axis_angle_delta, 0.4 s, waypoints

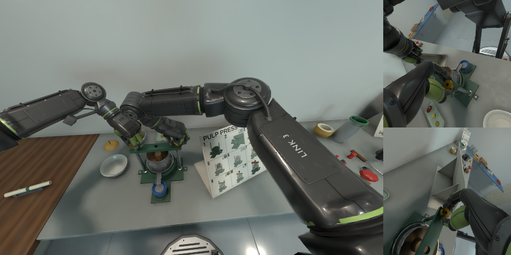R 454 27 223, 0 -1 -100, 7 -100 1, 22, tips 13 27 124, 23 65 125, 6 64 125, -11 43 56, -22 42 51. L 453 203 220, -1 -1 -100, 47 88 -1, 23, tips 15 -27 124, 24 -65 126, 6 -66 125, -10 -43 56, -22 -41 51. Base. Camera 106 -4 624, 73 -6 -68, -8 -100 0

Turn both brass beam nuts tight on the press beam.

right position: 0.1 0.0 0.1; rotation: 0.03 0.00 -1.00 14.5; gripper: 2.9; thumb: 0.0 -0.4 0.0; index: 0.0 0.4 0.0; middle: 0.0 0.4 0.0; ring: 0.0 0.0 0.0; little: 0.0 0.0 0.0
left position: 0.0 -0.1 0.0; rotation: 0.01 0.00 -1.00 13.5; gripper: 2.9; thumb: -0.1 0.4 0.0; index: 0.0 -0.4 0.0; middle: 0.0 -0.4 0.0; ring: 0.0 0.0 0.0; little: 0.1 0.1 0.1
base: 0.0 0.0 0.0
